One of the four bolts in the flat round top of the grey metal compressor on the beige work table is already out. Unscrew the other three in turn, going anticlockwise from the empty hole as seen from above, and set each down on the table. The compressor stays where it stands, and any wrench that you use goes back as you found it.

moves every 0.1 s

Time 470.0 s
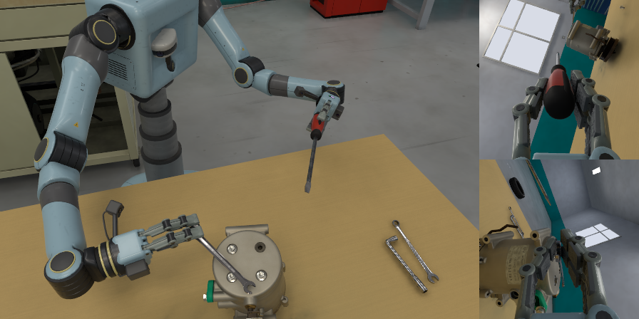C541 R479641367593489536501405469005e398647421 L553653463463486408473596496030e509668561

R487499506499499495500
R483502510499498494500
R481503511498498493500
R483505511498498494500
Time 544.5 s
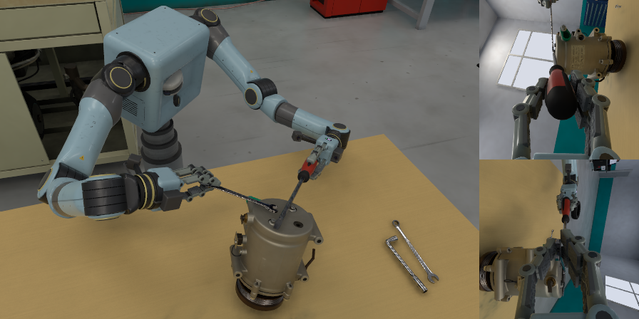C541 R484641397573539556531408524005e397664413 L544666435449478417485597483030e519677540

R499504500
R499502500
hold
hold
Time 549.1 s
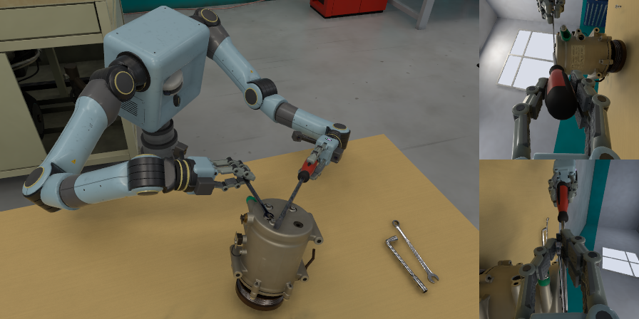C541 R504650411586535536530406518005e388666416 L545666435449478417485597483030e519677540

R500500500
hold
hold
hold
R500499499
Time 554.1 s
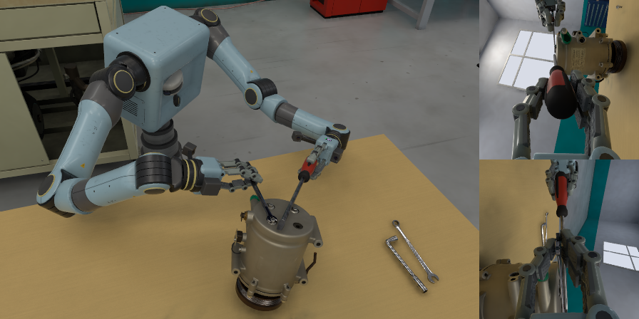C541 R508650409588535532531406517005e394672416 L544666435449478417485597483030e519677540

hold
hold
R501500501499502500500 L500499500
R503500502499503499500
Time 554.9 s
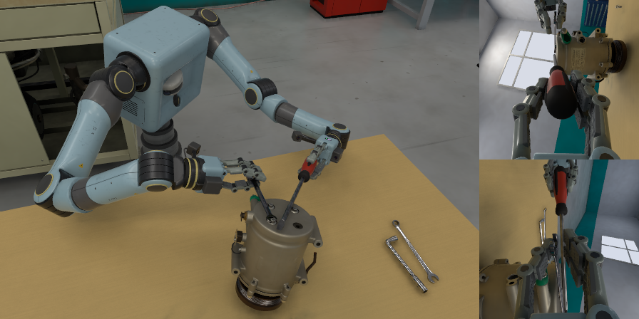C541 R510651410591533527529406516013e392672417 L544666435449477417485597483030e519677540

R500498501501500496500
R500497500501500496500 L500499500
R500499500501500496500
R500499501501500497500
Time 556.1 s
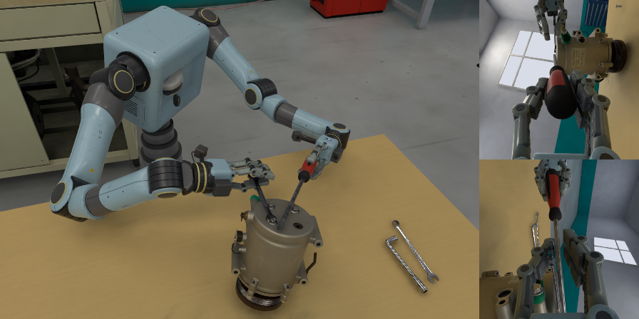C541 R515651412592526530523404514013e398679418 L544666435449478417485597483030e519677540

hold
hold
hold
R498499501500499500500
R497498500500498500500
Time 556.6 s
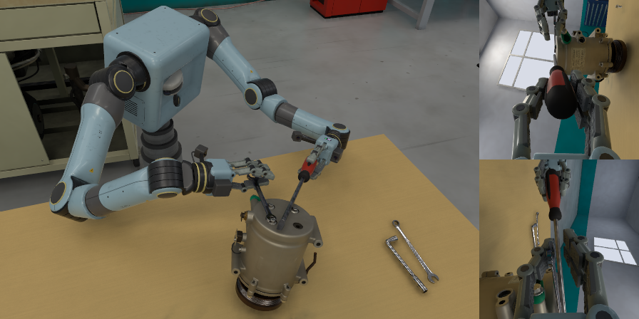C541 R514651412592526531523404514013e398678418 L544666435449478417485597483030e519677540

R495498499500497500500
R495498499501497500500
R497498499501497501500
R499498498
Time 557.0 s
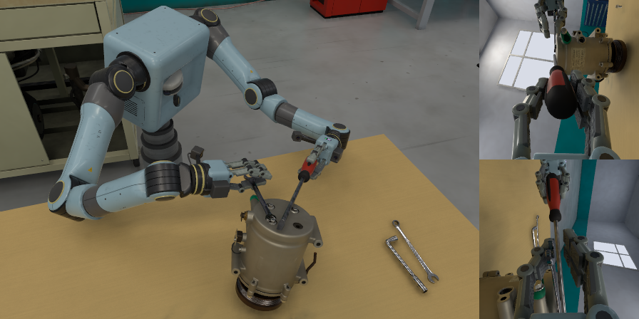C541 R513651412590526535522404514013e398678418 L544666435449478417485597483030e519677540

R500499498
hold
hold
hold
R499499500500500500487
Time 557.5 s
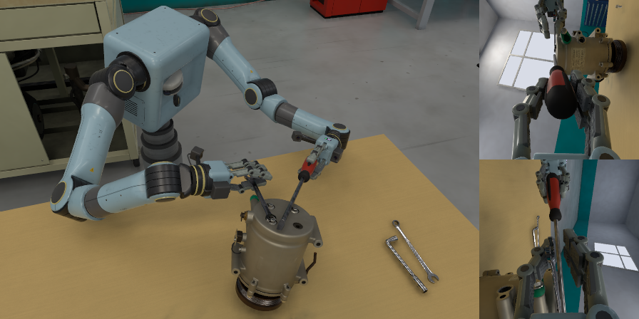C541 R513651411590526535523404514013e399678418 L544666435449478417485597483030e519677540

hold
hold
R500500501
hold
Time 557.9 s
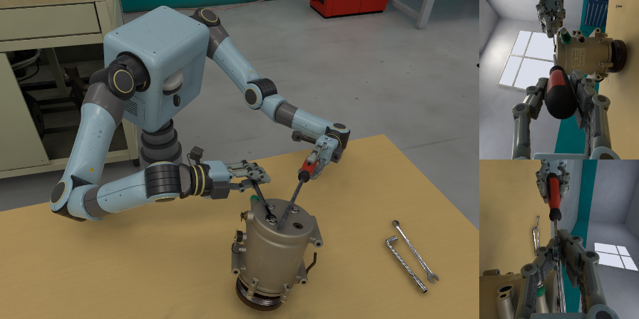C541 R513651411590527535523404514000e399678418 L544666435449478417485597483030e519677540

R499501500
R499501500
R499502500
hold
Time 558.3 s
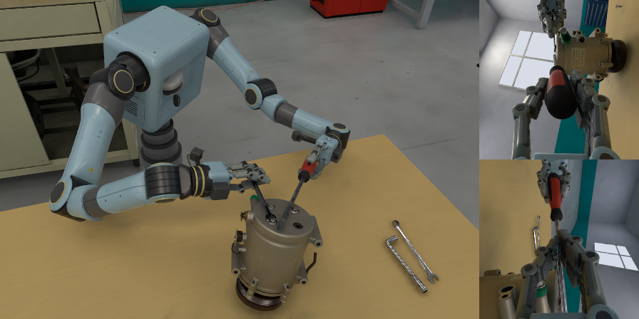C541 R513651411590526535523404514000e398678418 L544666435449478417485597483030e519677540

R499501500
R498499500
R495499499500498500500
R493498499500497500500
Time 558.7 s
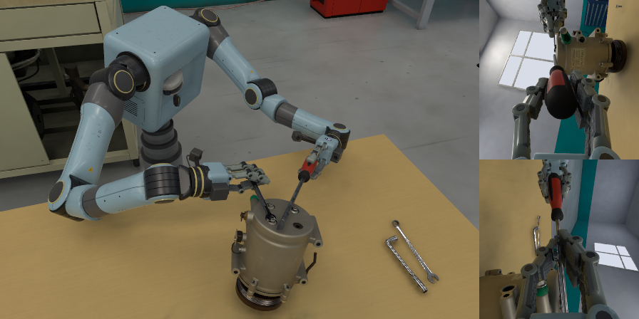C541 R512651411590526536523404514000e398677418 L544666435449478417485597483030e519677540

R492498499501497501500
R494497500501498501500
hold
hold
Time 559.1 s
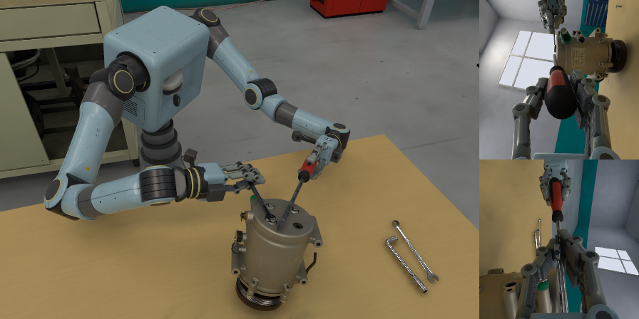C541 R510651410588527539523404514000e396676417 L544666435449478417485597483030e519677540

hold
R502500500500501499500
R504501501499503499500
R505501501499504499500
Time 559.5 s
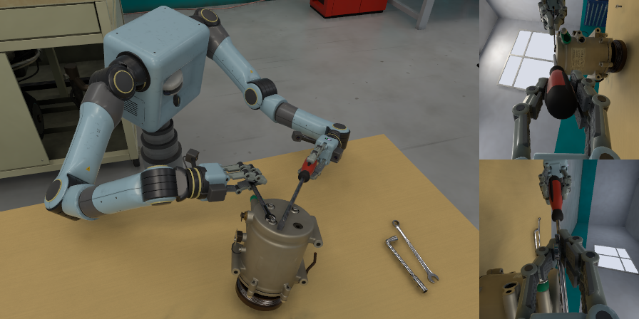C541 R511651411589526536523404514000e396676418 L544666435449478417485597483030e519677540

R505500500499504499500
R504499498
R503499497500502500500
R501499498500501500500
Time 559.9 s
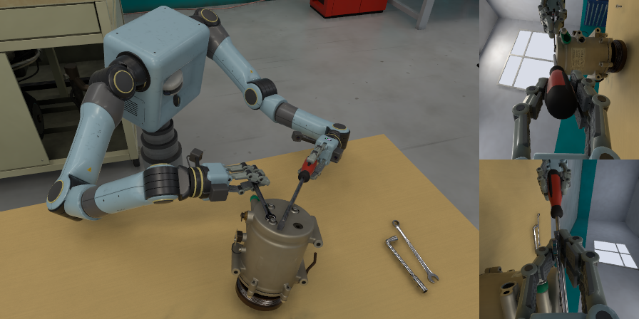C541 R513651410591526533523404514000e397677418 L544666435449478417485597483030e519677540

hold
hold
R500500500498500502500
R500500500495500503500
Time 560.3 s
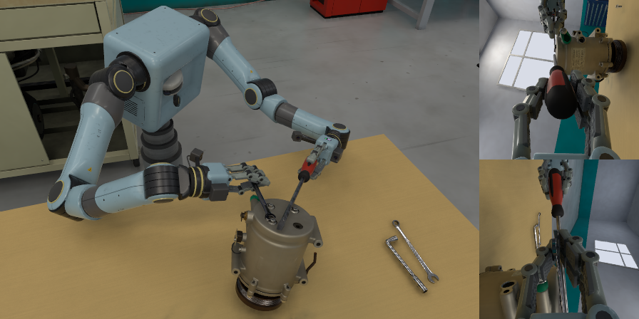C541 R513651409590528533524404516000e398677418 L544666435449478417485597483030e519677540

R500500501494499504500
R499500501494499504500
R499500501496499503500
R500499501497500502500
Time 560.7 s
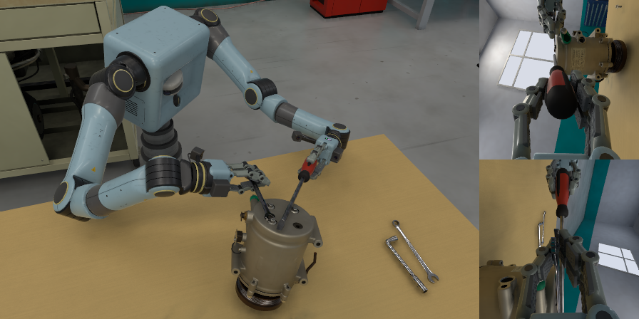C541 R512652410589534531528407523000e401677417 L544666435449478417485597483030e519677540

hold
hold
R499500500
hold
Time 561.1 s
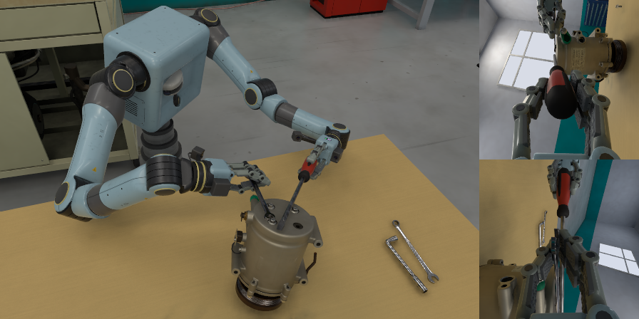C541 R513652410588535531529407523000e402678417 L544666435449478417485597483030e519677540

hold
hold
R500496501502501502500
R501492501505502503500
R503487502509503505500
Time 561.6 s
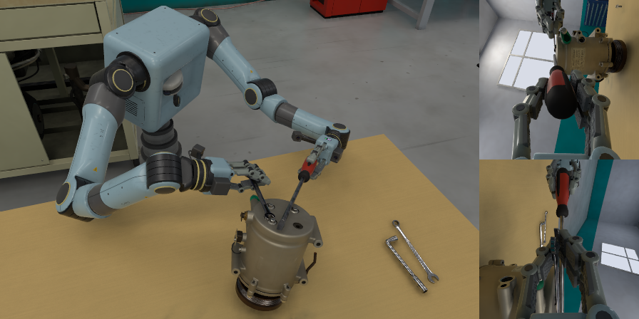C541 R513651410588536531531407520000e403678417 L544666435449478417485597483030e519677540

R503485502512503507500
R504482501514503508500
R504481500515503509500
R504482499514503508500
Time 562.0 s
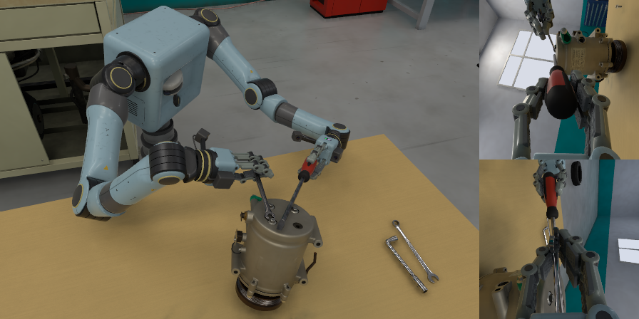C541 R514644410585539534541409502000e414677417 L544666435449478417485597483030e519677540

R504485499511502507500
R503490498507501504500
R502494497504500503500
R501497497
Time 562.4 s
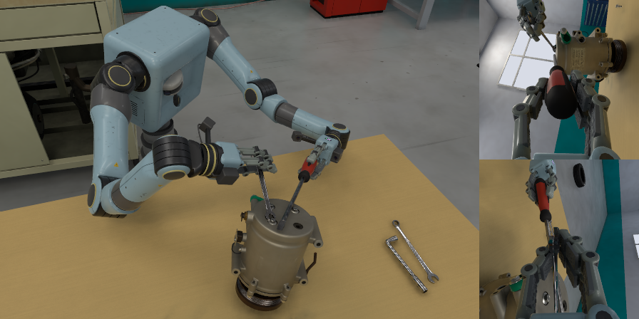C541 R515640409583541537548413490000e422675417 L544666435449478417485597483030e519677540

R501499497500500500500
R501503497497500498500
R499506498495499497500
R498508499493498496500
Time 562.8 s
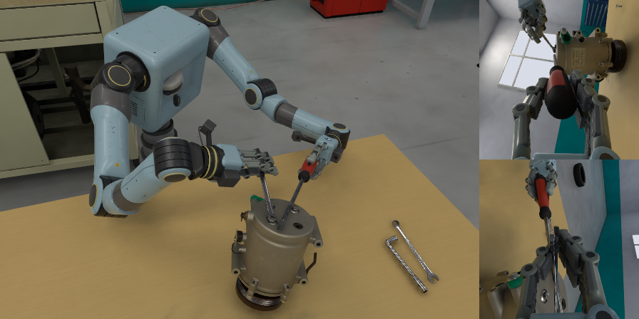C541 R516641408583541537546412493000e422676417 L544666435449478417485597483030e519677540

R498507500493498496500
R498504500495499497500
hold
R499500500
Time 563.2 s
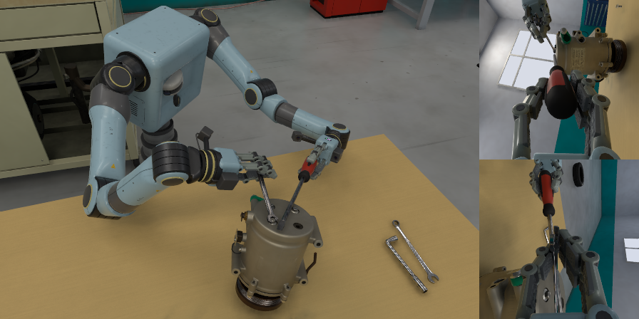C541 R515643408584540535543410500000e418677417 L544666435449478417485597483030e519677540

hold
hold
hold
R498499501500498500500
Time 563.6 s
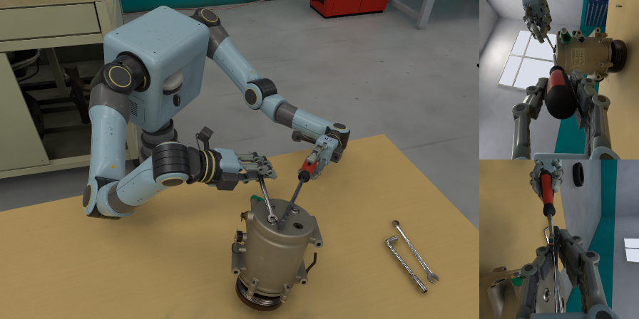C541 R515643408584540535543410500000e418677417 L544666435449478417485597483030e519677540

R497498501500497500500
R496498501500496500500
R496497501500496500500
R495497503500497500500
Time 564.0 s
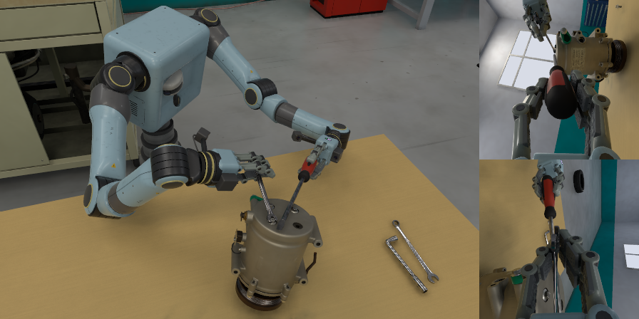C541 R514643408582540540543410502000e419676417 L544666435449478417485597483030e519677540

R495497505500498500500
R495498508501499500500
R495497509501499500500
R495497508501499501500
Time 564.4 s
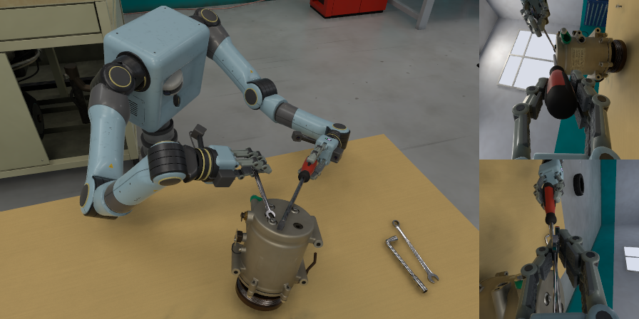C541 R512642410582540541543410502000e417676416 L544666435449478417485597483030e519677540

R495497506501499501500
R497498504
hold
hold
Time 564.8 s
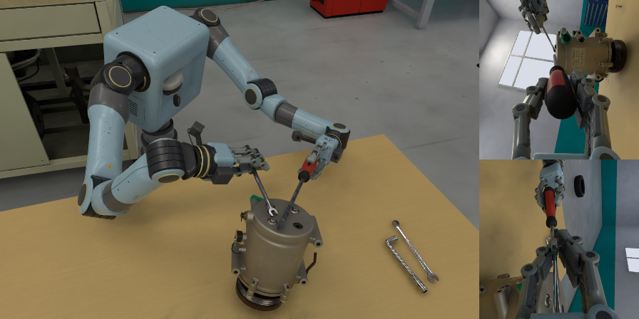C541 R511641412581540542544410502000e416675416 L544666435449478417485597483030e519677540

hold
hold
hold
hold
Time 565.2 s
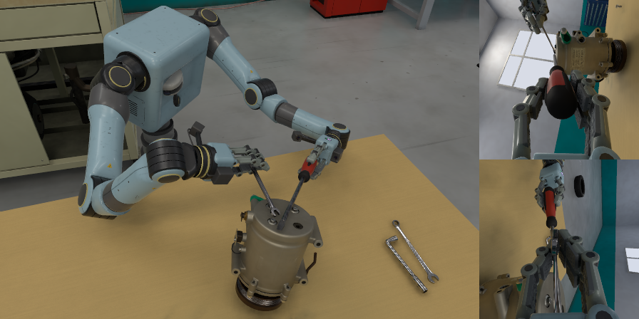C541 R511641412581540542544410502000e416675416 L544666435449478417485597483030e519677540

R500496500501500501500
R500493499502500502513
R501488498504500503500
R502484496506500503500
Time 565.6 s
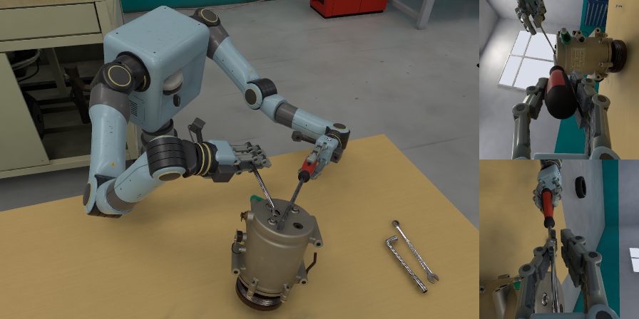C541 R511638411580541544546411498012e419674416 L544666435449478417485597483030e519677540

R503480495508500503500
R504479494508500504500
R504481494508500504500
R503483496507500503500
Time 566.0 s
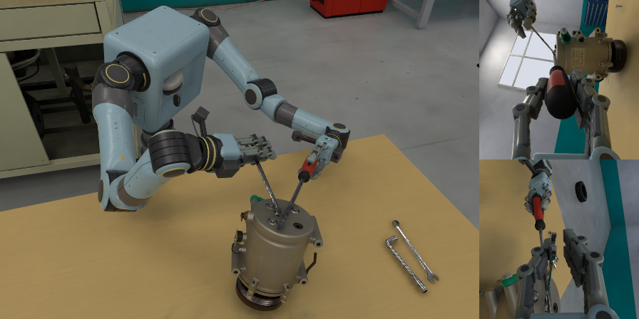C541 R513631409578540549551415488013e429669416 L544666435449478417485597483030e519677540

R500487499505501502500
R499489504503501501500
R497492506
R497494507
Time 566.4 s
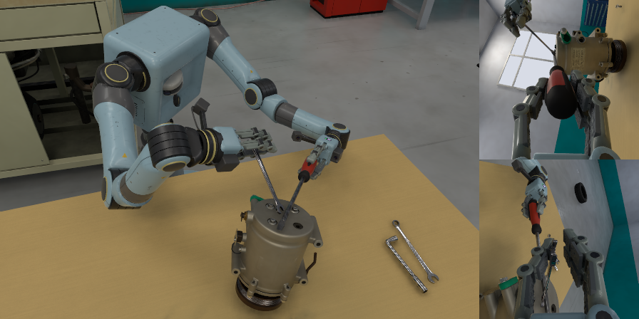C541 R512627410577539550552416485013e431667416 L544666435449478417485597483030e519677540

hold
hold
hold
R500500502500499499500
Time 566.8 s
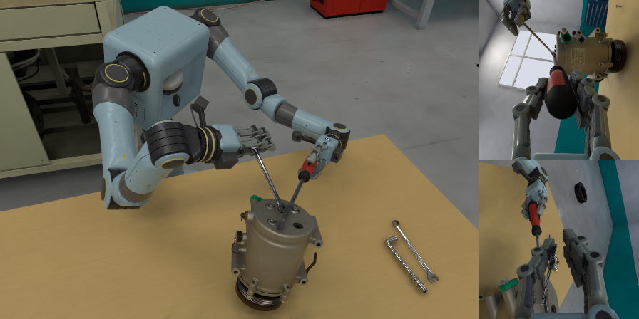C541 R512627411577539550552416485013e431667416 L544666435449478417485597483030e519677540

R501501504
R502504507500499498500
R503506509500499497500
R504507510500499496500
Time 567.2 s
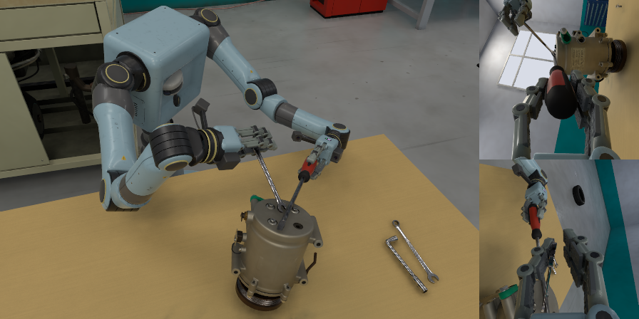C541 R513629413578536551549414486013e430669416 L544666435449478417485597483030e519677540

R506507511500499496500
R506508511500499497500
R506508509499499497500
R506507507
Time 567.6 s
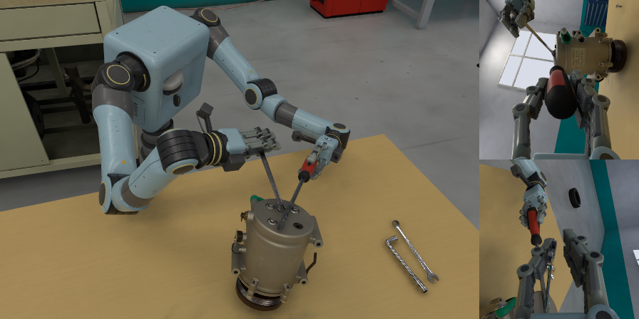C541 R516632417579533552546412487013e428673417 L544666435449478417485597483030e519677540

R505505505500500498500
R504503504503501500500
R502502503506501501500
R502500502507501502500
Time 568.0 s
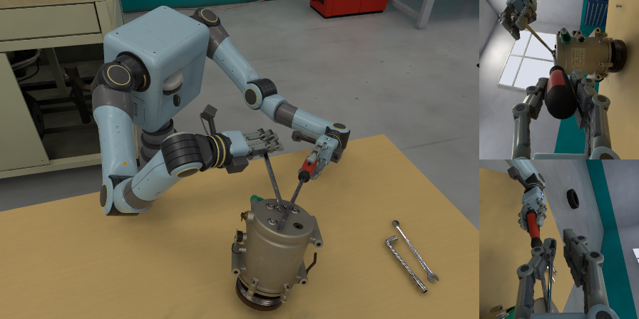C541 R518634419579531553546413482013e428676418 L544666435449478417485597483030e519677540

R502500501507501502500
R501499500505501502500
hold
hold
hold
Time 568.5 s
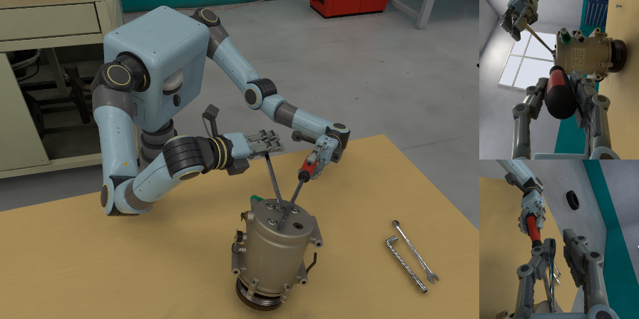C541 R518634418579529554547415476013e429676418 L544666435449478417485597483030e519677540

R499500501499499502500
R499500501499499503500
R500501499499499503500
R500502498499499502500
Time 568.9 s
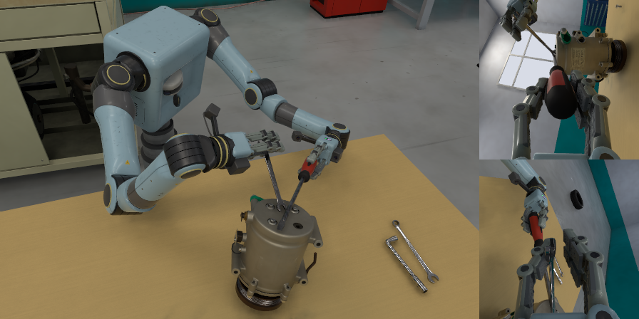C541 R518634418577533554551417478013e431675419 L544666435449478417485597483030e519677540

R500501497
R500501498
R500500498500500501500
hold
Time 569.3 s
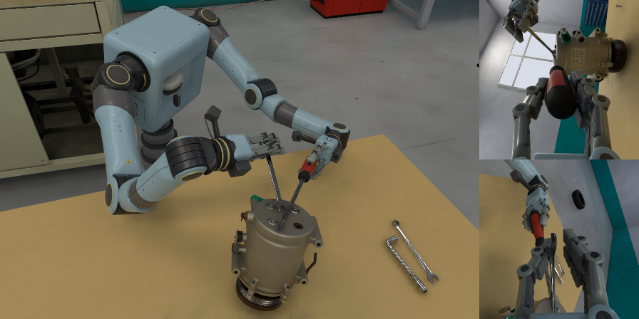C541 R518635417577534555552417479013e432675419 L544666435449478417485597483030e519677540

hold
hold
R499499502
R499498503499500499500
R499498504
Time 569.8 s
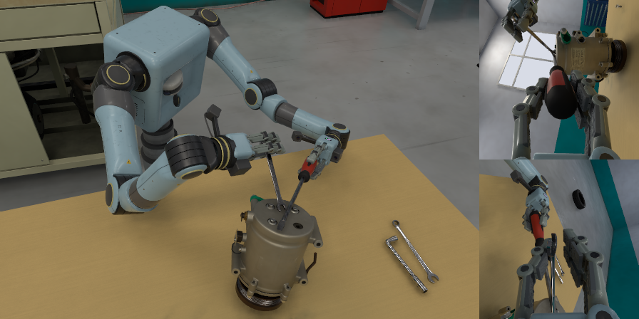C541 R518634418577534554551417479013e432675419 L544666435449478417485597483030e519677540

R499497504499500499500
R499497503499500499500
R498497503500500498500
hold
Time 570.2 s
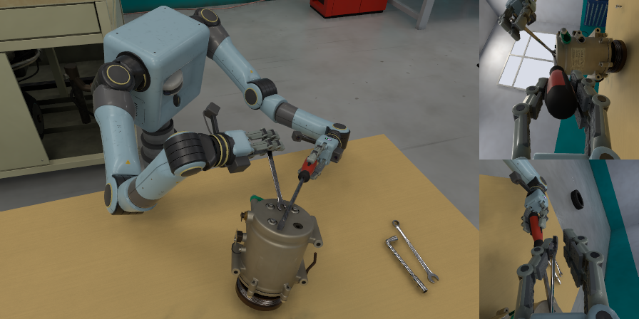C541 R518634419577533554550416480013e431675419 L544666435449478417485597483030e519677540

hold
hold
R500500499500502500500
R500500498500503500500
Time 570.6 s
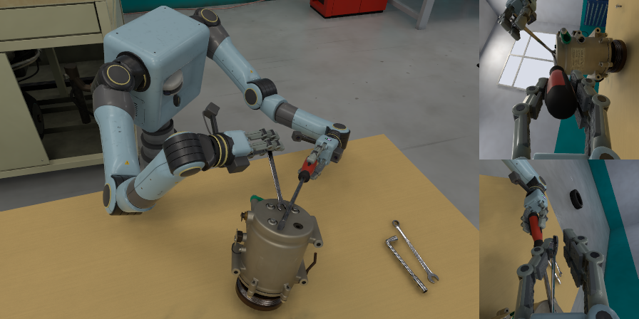C541 R518634419578533553549416479013e430675419 L544666435449478417485597483030e519677540

R500500498500504500500
R500499500500503500500
R499498502500504499500
R499497503500504498500
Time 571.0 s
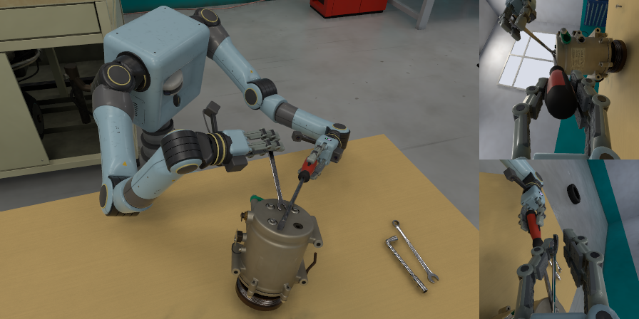C541 R518633419581532549548415476013e428676418 L544666435449478417485597483030e519677540

hold
hold
R500499501500500499500
hold
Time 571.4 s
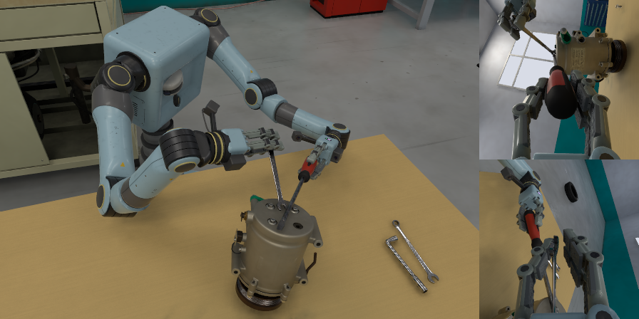C541 R518633419582531548546415475013e426677418 L544666435449478417485597483030e519677540

hold
R499500500
R499500500500500500487
R499500500
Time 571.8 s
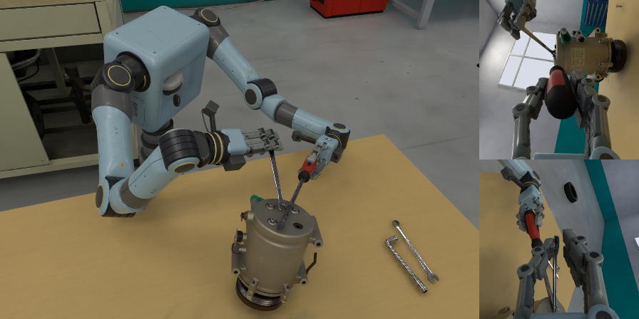C541 R518633419582531548546415475008e426677418 L544666435449478417485597483030e519677540

R499500501501500501500
R499501501
hold
hold
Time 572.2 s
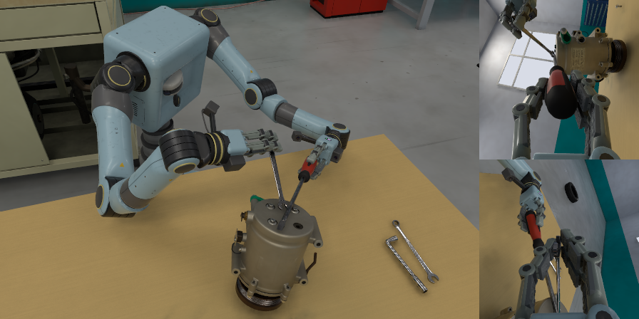C541 R518634419582531548547415475005e426677418 L544666435449478417485597483030e519677540

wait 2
R499499503
R498498505
R498497506
R498497506
